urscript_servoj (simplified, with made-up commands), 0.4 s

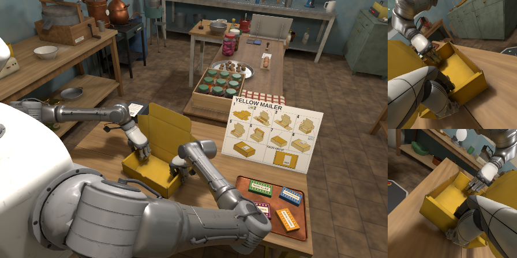R joints 40 36 -58 100 72 -62 -36, 551 -70 38, 0 -6 -100, -6 100 -6, 7, tips 17 38 133, 21 61 134, 7 60 134, -11 59 130. L joints 36 46 -52 102 78 -62 -45, 555 168 43, 1 6 -100, 3 100 6, 18, tips 16 -35 134, 25 -69 135, 6 -69 136, -11 -67 132. Torso joints 810. Base. Camera -33 -444 885, 68 37 -63, 51 -86 5
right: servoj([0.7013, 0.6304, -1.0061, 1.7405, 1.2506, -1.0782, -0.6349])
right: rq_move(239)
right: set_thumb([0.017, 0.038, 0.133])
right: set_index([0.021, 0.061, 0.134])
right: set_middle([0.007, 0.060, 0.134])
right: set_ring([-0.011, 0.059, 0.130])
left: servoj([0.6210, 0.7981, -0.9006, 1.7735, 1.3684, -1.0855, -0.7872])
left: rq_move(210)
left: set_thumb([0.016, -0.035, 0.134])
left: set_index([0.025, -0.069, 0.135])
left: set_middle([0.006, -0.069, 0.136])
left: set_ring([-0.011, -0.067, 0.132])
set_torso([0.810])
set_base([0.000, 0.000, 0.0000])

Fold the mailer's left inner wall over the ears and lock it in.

right: servoj([0.7235, 0.6678, -0.9774, 1.8333, 1.2411, -1.1233, -0.5164])
right: rq_move(216)
right: set_thumb([0.016, 0.033, 0.133])
right: set_index([0.020, 0.067, 0.134])
right: set_middle([0.006, 0.068, 0.134])
right: set_ring([-0.011, 0.066, 0.131])
left: servoj([0.5815, 0.8120, -0.8366, 1.7408, 1.5001, -1.0489, -0.9124])
left: rq_move(247)
left: set_thumb([0.019, -0.054, 0.127])
left: set_index([0.023, -0.056, 0.132])
left: set_middle([0.006, -0.061, 0.133])
left: set_ring([-0.011, -0.062, 0.130])
set_base([0.000, 0.000, -0.0004])
